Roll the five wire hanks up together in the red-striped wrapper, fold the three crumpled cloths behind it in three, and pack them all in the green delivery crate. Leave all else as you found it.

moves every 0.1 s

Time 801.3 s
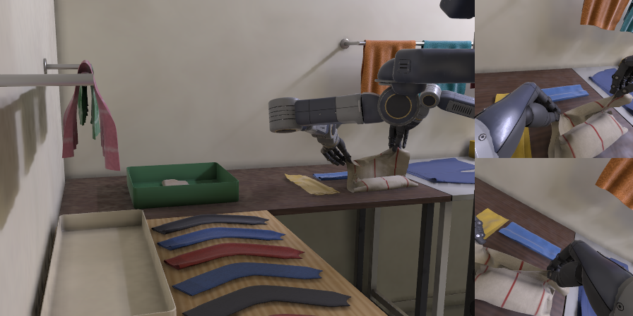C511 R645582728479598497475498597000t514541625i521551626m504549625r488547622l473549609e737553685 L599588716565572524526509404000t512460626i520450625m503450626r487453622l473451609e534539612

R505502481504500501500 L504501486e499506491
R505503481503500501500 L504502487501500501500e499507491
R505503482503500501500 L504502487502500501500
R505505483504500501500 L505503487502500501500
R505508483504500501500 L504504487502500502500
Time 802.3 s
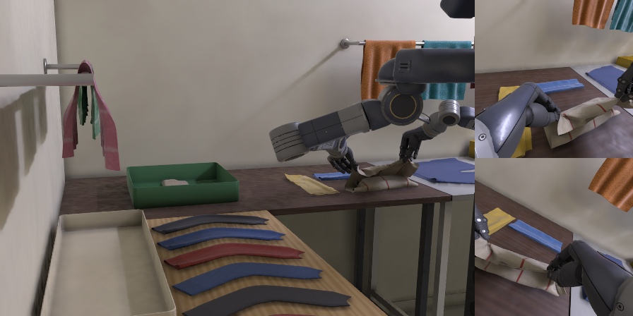C511 R649589711473596511475482595000t514541625i521551626m504549625r488547622l473549609e747564674 L603594702562573529525517405000t512460626i520450625m503450626r487453622l473451609e536556596

R503512490504500501500 L503507492501500502500
R503512491504500501500 L502508493501500502500
R503512491503500502500 L502508493502500502500
R503512491503500502500 L503507493502499502500
R503512491504500502500 L502506494502499502500
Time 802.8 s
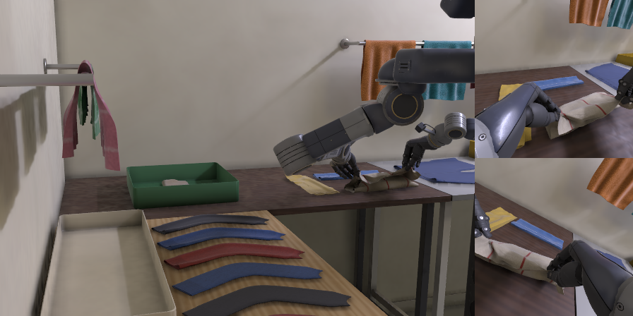C511 R651595706470594518476474594000t514541625i521551626m504549625r488547622l473549609e750571666 L604598699559574532525521406000t512460626i520450625m503450626r487453622l473451609e539564591

R502511493503500501500e506506489 L502506495502500502500
R501511495502499501500e505504492 L502506496501500502500
R501511497502500501500e504505491 L502506497501500502500
R502511497502500501500e504506490 L502506497501500502500
R502510496502500501500 L501506497501499502500
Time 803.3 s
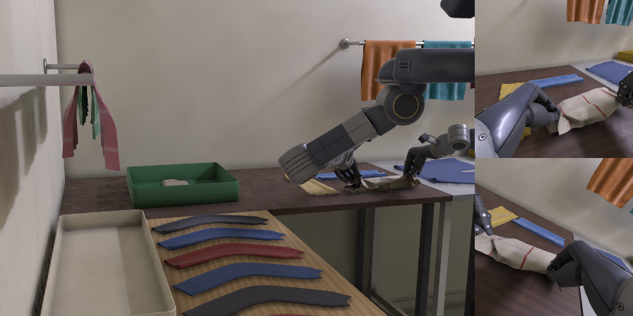C511 R651601704468592522476469592000t514541625i521551626m504549625r488547622l473549609e752574660 L605602697556575534525524406000t512460626i520450625m503450626r487453622l473451609e542569588

R501509496502500502500 L501506497501499502500
R500505498 L501503498
hold
R501500499
hold
hold
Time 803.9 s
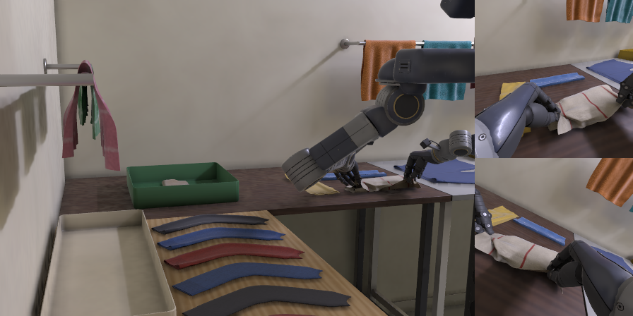C511 R652604703467591524476467592000t514541625i521551626m504549625r488547622l473549609e753576657 L605604697555576535525525407000t512460626i520450625m503450626r487453622l473451609e544572586

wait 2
R500503499 L501501498500500501500
R500506499501500499500 L501502498501500502500
R500507499 L501503498501499502500
R500507500501500499500 L500503498500499503500
R500507500 L501503498
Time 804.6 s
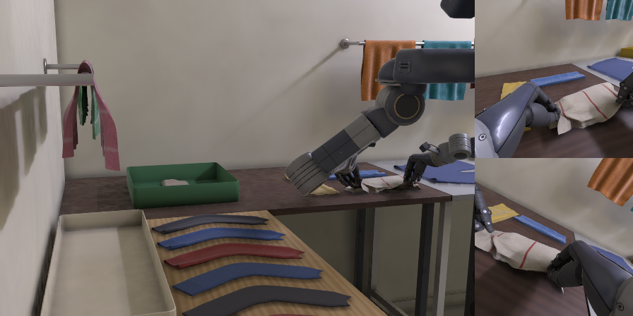C511 R651607703468591525476467591000t514541625i521551626m504549625r488547622l473549609e753577656 L605605696552577536525526407000t512460626i520450625m503450626r487453622l473451609e546574585

R500507499501500500500 L501503498500500502500
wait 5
R501500500
hold
hold
hold
Rt503517493i499490496m500497498r500502500l499502500 Lt504481493i500510496m501503498r500499500l499499501
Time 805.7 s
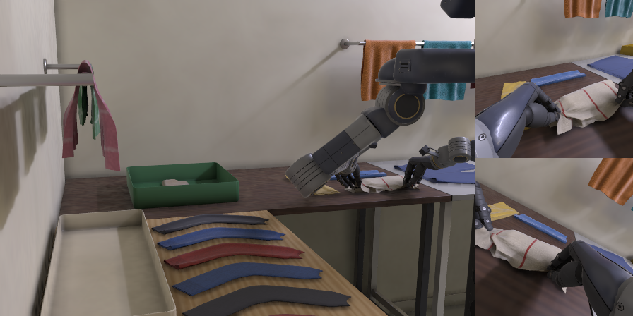C511 R651609704468591526476466591000t514541625i521551626m504549625r488547622l473549609e753578655 L605606696550579536524527407000t512460626i520450625m503450626r487453622l473451609e547575585

R501500497t502506497i500499499m500505500r499508500l497508501 L500500498t503493497i501500500m501496499r500492500l499493501
R501500496t501492499i500511500m500512500r499516500l499516501 L500499497t503507498i501489500m500488500r499485500l499486501
R501499497t501487500i500512500m500513500r500513500l501512500 Lt502512499i500484500m500488500r500484500l499485500
R501499497t501485500i500514499m500511500r501508499l501508499 L500499498t502514499i499484499m500489500l501489499
R501499497t500493501i500507500r500506500l501506499 L499499498t500508500i500492500r501495500l501494499
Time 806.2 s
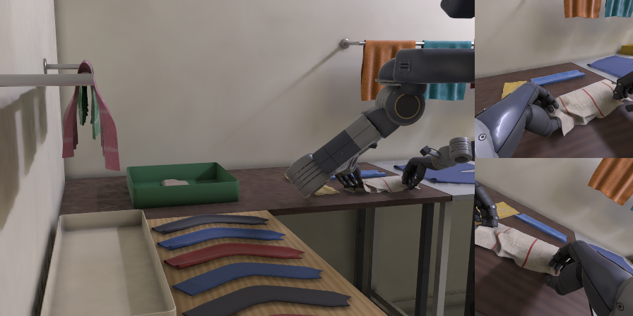C511 R652609703468591526476466591018t515530624i521563625m504563625r488562622l472564609e753578654 L605606695550579536524527407018t515470624i521436625m504437625r487436622l472435609e547575584

R501498496i500502500r500504500l500504500 L498497498t500502500i500498500m500498500
R502497495499500500500 L497496497499500500500
R502496494 L496495497
R502496494499500499500 L496495497499500500500
R502497495498500499500 L495495498498500500500
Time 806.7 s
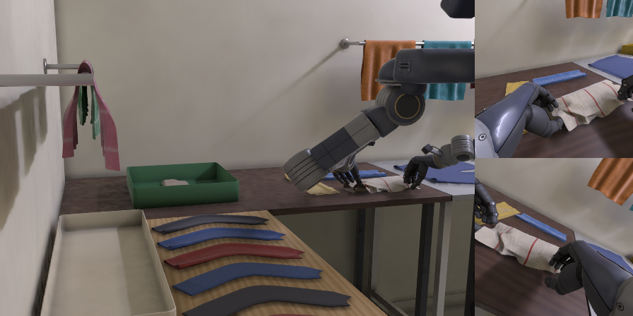C511 R653608700469592524476468592023t515528625i521565625m504566625r488566622l472568609e754578654 L603604694550579535525525406022t515472624i521434625m504435625r488434622l472432609e544571584

R502496496498500500500 L495495498e491486504
R504491499497500501500 L496492499497499500500
R507486503495500501500 L497489500496499501500
R508483505493499502500e509482511 L497487501496500502500
R507483505493499502500e509480512 L497487501495500502500
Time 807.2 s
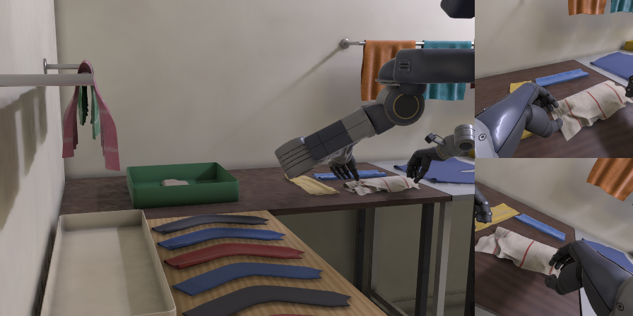C511 R655602701467593515476476594023t515528625i521565625m504566625r488566622l472568609e756573657 L600599694549582530525519405022t515472624i521434625m504435625r488434622l472432609e539564587

R507483505494499502500 L497487502495499502500
R507483505494499502500 L497487501496499502500
R508483505494499502500 L497487501496500502500
R507484504494499502500 L498488501496500501500
R504490502 L499493501
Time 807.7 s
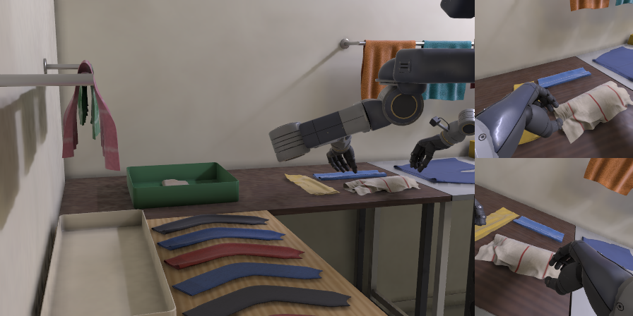C511 R659593703463593504475485596023t515528625i521565625m504566625r488566622l472568609e761563660 L599593695546586523525512404022t515472624i521434625m504435625r488434622l472432609e535554594

hold
L500499499
L500499499500500501500
hold
L501499499500500500500
Rt500497499i500503500m500503500r500504500l500504500 L501500499t500504500i500496500m500495500r500495500l500496500
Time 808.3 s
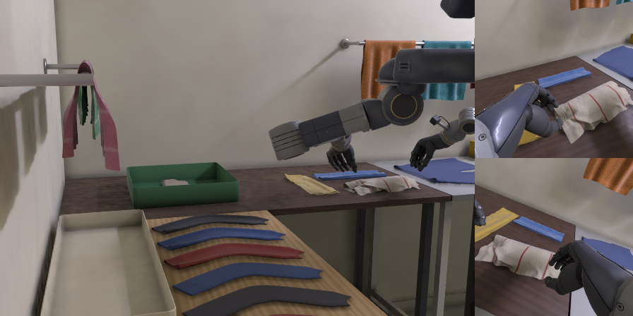C511 R659593703463593504475486596023t515528625i521565625m504566625r488566622l472568609e761563660 L599593695546586523525512404022t515472624i521434625m504435625r488434622l472432609e535554595

R498500502499498499500t500488499i500512500m500512500r500511500l500512500 L505500502500500501500t500513500i500488500m500487500r500489500l500487500
R495500505499496499500t500481500i500519500m500519500r500518500l499519500 L510500505499501502500t500520500i500480500m500484500r500483500l499480500
R494500507500496500500t500476500i500524500m500522500r500523500l500519499 L512500506499501502500t500525500i500476500m500478500r500477500l499478498e502499520
R494500507500496500500t500474500i500525500m500525500r500523501l501518496 L512500506499500503500t500523500i500475499m500476500r500477501l500480494
R494500507499496499500i500515500m500519500r500518500l501512495 L512500506499501503500t500517500m500480500r500481499l501487495
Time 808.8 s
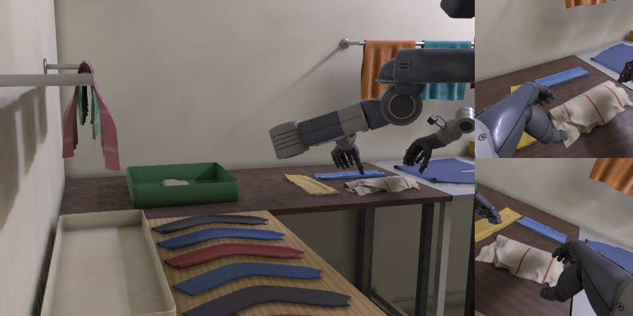C511 R657593706464593501470487594069t515505625i521590626m504588625r487589622l472590609e760560664 L602593697544587521524511404070t515496625i521409626m504412626r488411622l471407608e536554602

R493500506499496499500t500490499i500508499r500511499l500510495 L512500506499501502500t500510499
R493500506500496500500i500503499l499506497 L512500506499501502500i500498500r500495499
R494501506500495500500 L512500506499501502500
R494500506500495500500 L512500506499501503500
R493500507500496499500e495490511 L513500506499501503500
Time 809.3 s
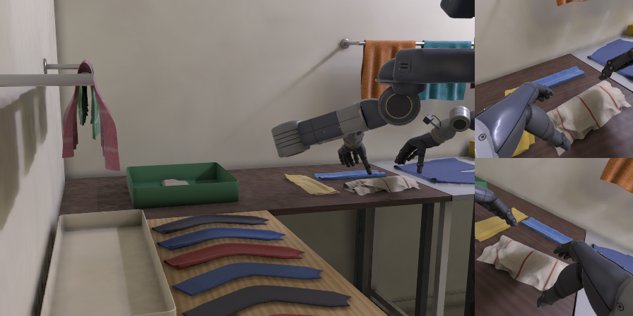C511 R653594710465594497461488591096t515491624i521603625m504603625r487604621l472602604e758557668 L609594701540590518522510403096t515510624i521397625m504397626r487396622l472398603e538555612

R494500507499496499500 L513500506
R493500506499496500500 L512500506499500502500
R494500506500496500500 L512500506499501503500
R494500506500496499500 L512500506499501503500e506495520
R494500507499496499500 L512500506499501502500e507495519
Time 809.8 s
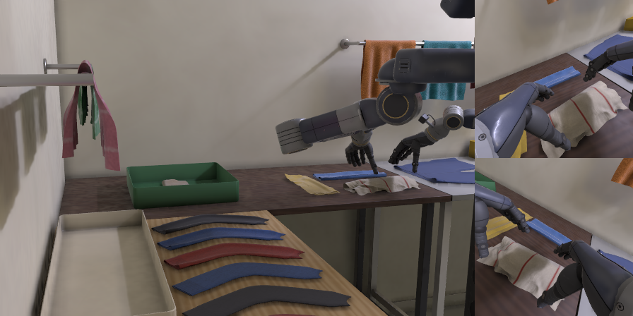C511 R649594714467594493454490588096t515491624i521603625m504603625r487604621l472602603e755553673 L616594705536592516520509402096t515510624i521397625m504397626r487396622l472398603e541554622

R493500506499496500500 L512500506499501502500e508497518
R493501506500496500500 L512501506499501503500e509498518
R493501506500495499500 L512500506e510497518
R494500506500495499500 L512500506499501502500
R494500506500496500500 L511501506499501503500
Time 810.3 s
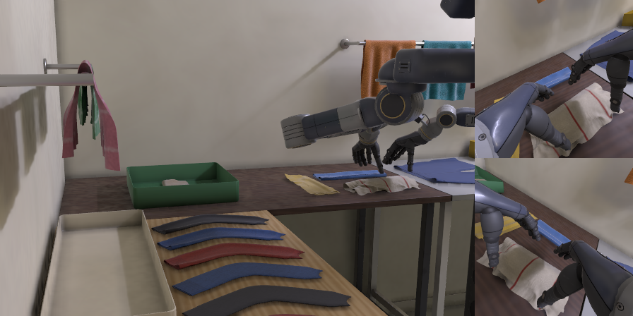C511 R645595717469594489446492584096t515491624i521603625m504603625r487604621l472602603e751550677 L622595709532594513518507402096t515510624i521397625m504397626r487396622l472398603e546552631

R496503504 L507503503
R499505501 L502505501
R499506499500500500500 L500506499
R500506500 L499506499
R500506500 L499507500
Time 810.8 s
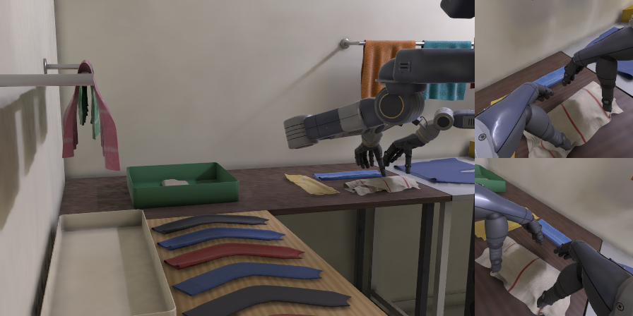C511 R644597719469594488445492583096t515491624i521603625m504604625r487604621l472602603e750551678 L624597710530595512517507402096t515510624i521397625m504397626r487396622l472398603e547554633

R500507500 L500507501
R500507500 L500506500
R500506500e498500501 L500506500
R500505500 L500506500
R500505499 L500506499
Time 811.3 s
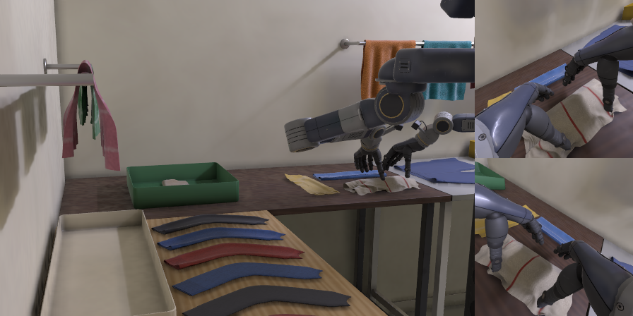C511 R644601719469594488445492583096t515491624i521603625m504604625r487604621l472602603e749552678 L624601711530595512517507402096t515510624i521397625m504397626r487396622l472398603e548556633

R500504499 L500504499
hold
hold
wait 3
R499499499
hold
